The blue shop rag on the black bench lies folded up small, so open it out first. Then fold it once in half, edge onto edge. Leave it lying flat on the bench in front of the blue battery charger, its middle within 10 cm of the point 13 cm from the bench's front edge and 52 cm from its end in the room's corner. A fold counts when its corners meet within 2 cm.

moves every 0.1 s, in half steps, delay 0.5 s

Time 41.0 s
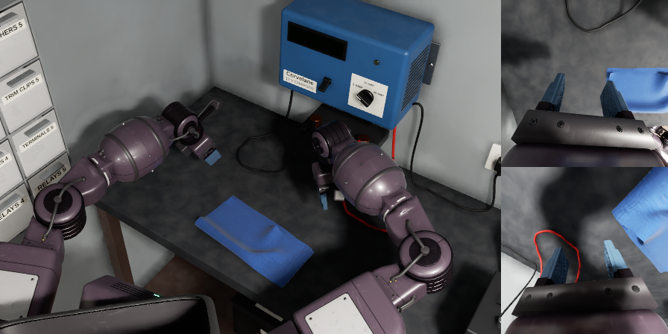C544 R557765494516598488403513481060e587728421 L476766540528588538562513423060e406732458

R434540529508466507468 L534540476504524472500
R432544531506466504500 L532546478506522472500
R432548531506464506500 L534550478506522472500
R434550531508464507500 L534554478506520474500
R432554531508466505500 L528558480505516480500
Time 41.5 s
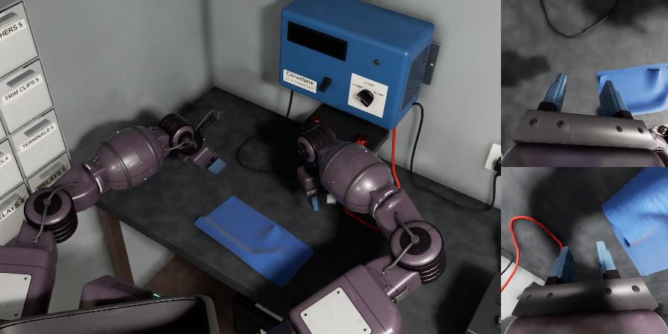C544 R548771498514599494408510463032e583725425 L482772537546582533551506414050e399738460

R436558529508472503500 L521556483505510486500
R442560526506478502500 L515550489
R459554519504486502500 L508542497
R471546512 L504532498
R486536505 L500524500
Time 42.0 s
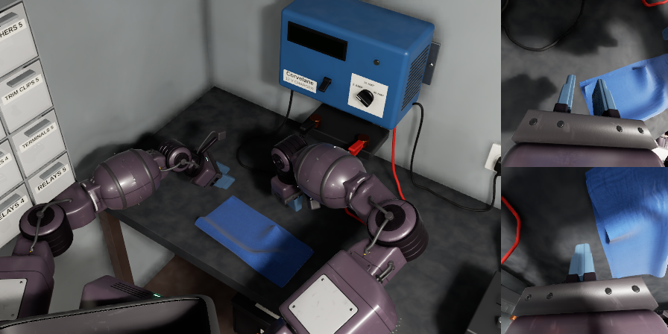C544 R531783506509600502423508437000e573719434 L490784531570567525534499406031e393753462

R494528502 L498518500
R502520502 L500510502
R502516500500498500500
R500510500
hold
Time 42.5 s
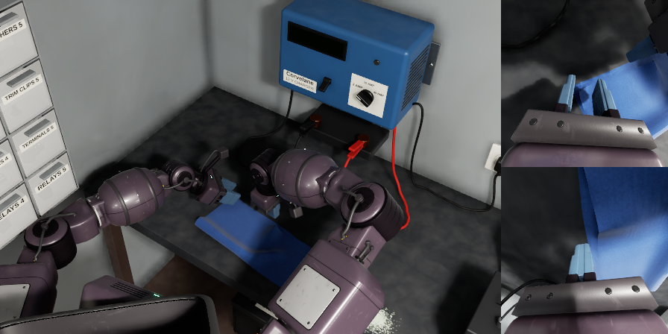C544 R518796512507599508434510425000e563718444 L494795528575562523530499405031e393763461

hold
L502500502504498502500
L506498502508496503489
L506498500508496503500
L504502498504498502469
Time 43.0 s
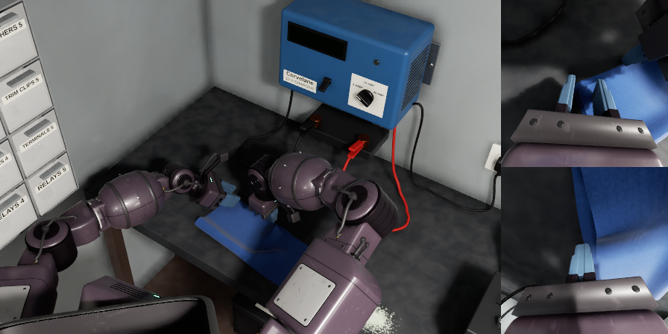C544 R517800512507599508435510425000e561718445 L494797528575562523530500405031e393764461

L502502496
L503502492e496488502
L503502492
L505502490
L505502490
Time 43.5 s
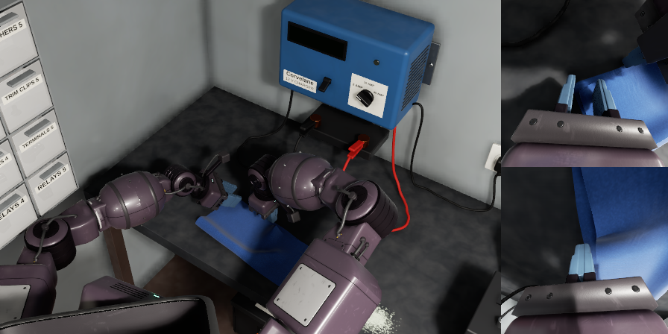C544 R517800512507599508435510425000e561719445 L494797528574562527532504405031e393763461

L505502490
L502500494
L502496498
L502486504
L504476506
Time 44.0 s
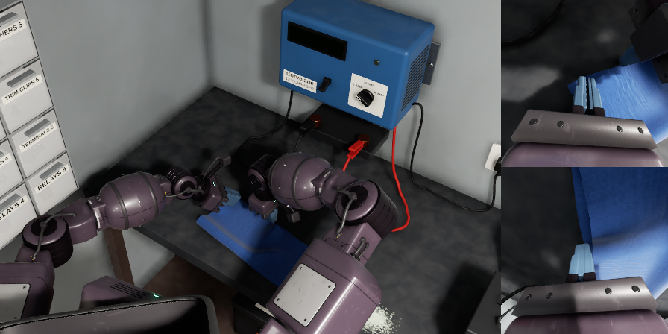C544 R517800512507599508435510425000e561719445 L495797526573562527532504405002e392761462

L505472508
L505480510
L505496512
L505512514
L503522512
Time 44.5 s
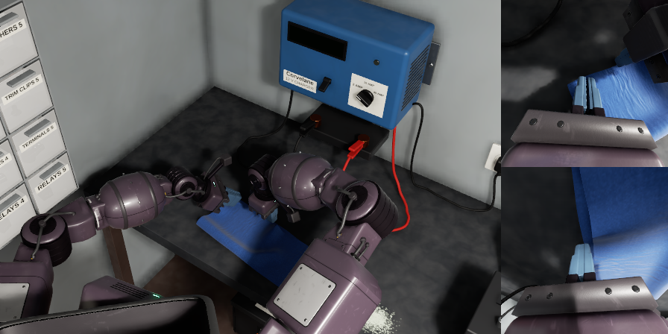C544 R517800512507599508435510425000e561719445 L495795525573562527532504405002e391760462

L503522512
L502516506
hold
hold
hold
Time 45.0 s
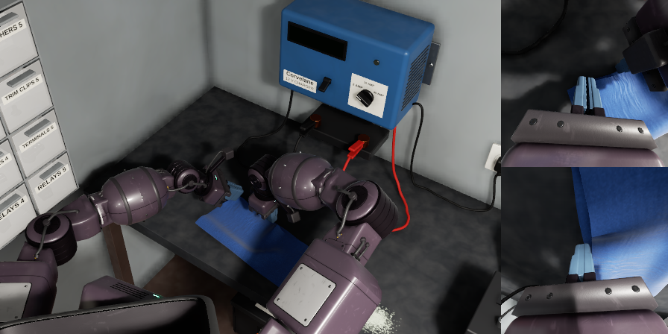C544 R517800512507599508435510425000e561719445 L497793527573562527532504405002e394759462

hold
hold
hold
L500502502
hold
hold
L502502502
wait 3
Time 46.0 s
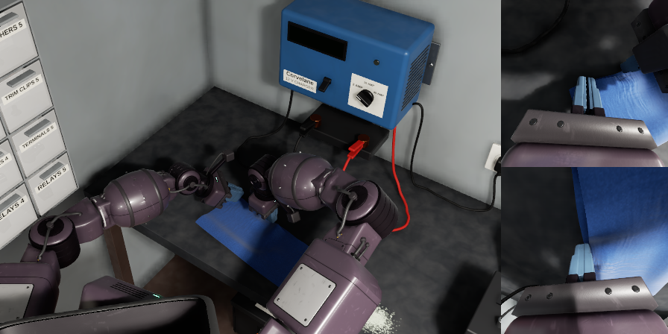C544 R517800512507599508435510425000e561719445 L497796528573562527532504405002e395761461

L500504502500500500510
L500506502500500500514
hold
L498502506
L495500514498502498500
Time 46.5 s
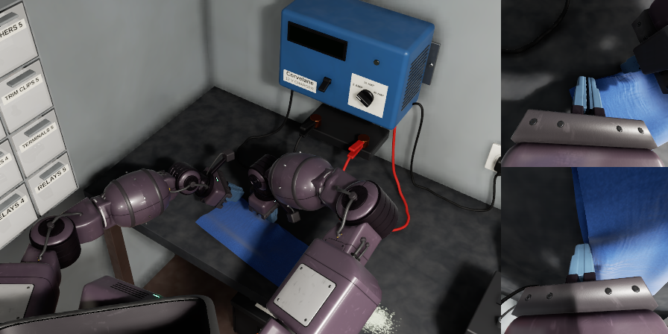C544 R517800512507599508435510425000e561719445 L497796529573562527532504405002e396761461

L494502522496502498500
L492504525494502498500
R502506500 L492504527494504500500
R504486500 L490502531
R508460503500500500540 L492496529498500500540
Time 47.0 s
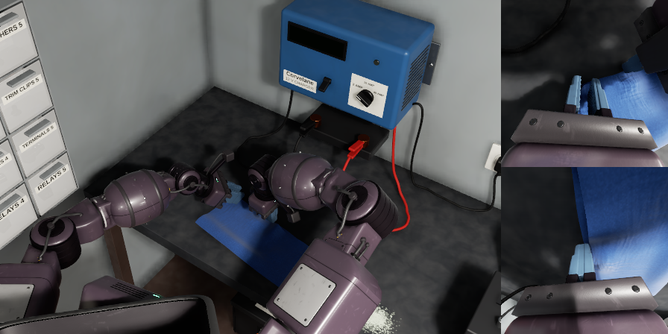C544 R517800512507599508435510425000e561719445 L496796529573562527532504405016e396762461

R516432501500500502540 L488468521500498502540
R526418498498500504540 L485438513502498506540
R540418495496502504540 L475422510505496518540
R550422496494502504540 L469426510508492529540
R559428494494500504531 L463434509510490535526
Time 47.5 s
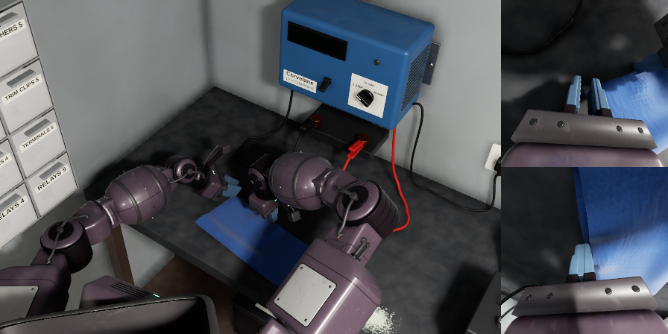C544 R518799512507599507435510425000e562719445 L494797536574563523530500405016e401764461

R561430494494500506500 L463442507510490535500
R561438492492500505500 L467450508509490537500
R555448494494500504500 L467456508509490537500
R534468494496500502500 L468460506509490537500
L468460506510492533500
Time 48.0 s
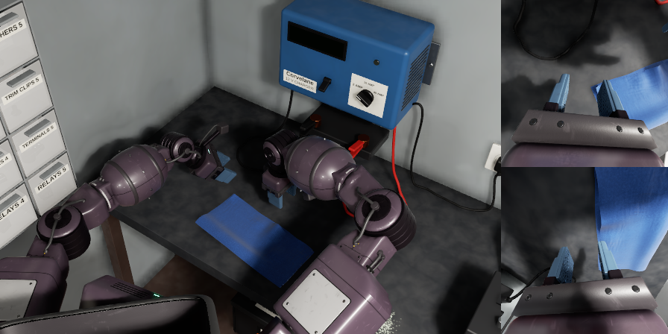C544 R527779512504600505434506425051e568717437 L489781540564571529533508406055e402753461

L480474505506494523500
hold
hold
hold
hold
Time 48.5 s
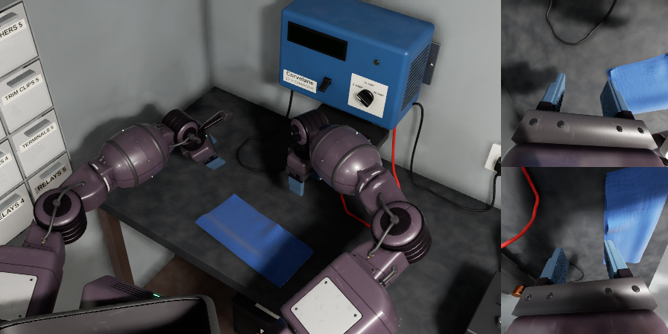C544 R539766510500600500434500425060e575718431 L480768541537584540536527410060e404737459

hold
hold
R500502502
hold
hold
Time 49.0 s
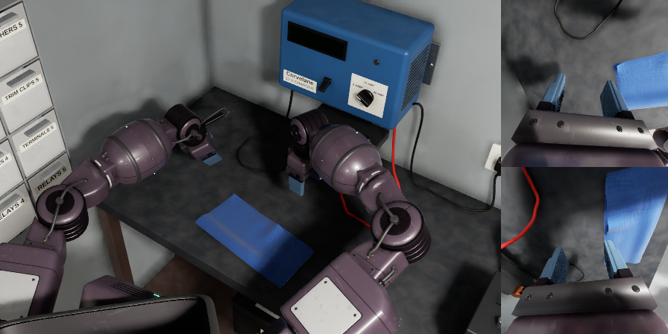C544 R539766510500600500434500425060e575718431 L478766542530585542535531412060e407733458

hold
hold
hold
hold
hold
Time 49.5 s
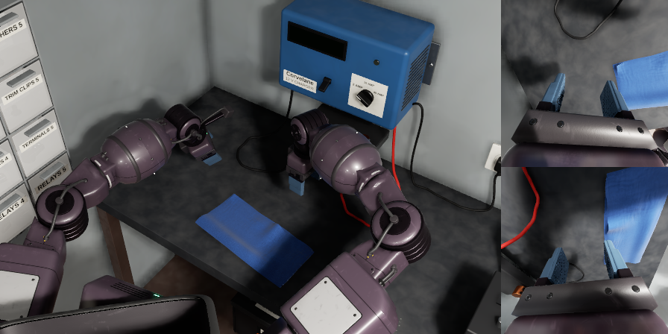C544 R539766510500600500434500425060e575718431 L478766542530585542535531412060e407733458

hold
hold
hold
hold
hold
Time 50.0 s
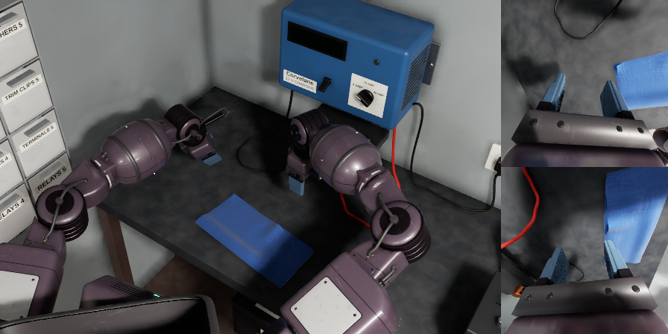C544 R539766510500600500434500425060e575718431 L478766542530585542535531412060e407733458

L500500500
done
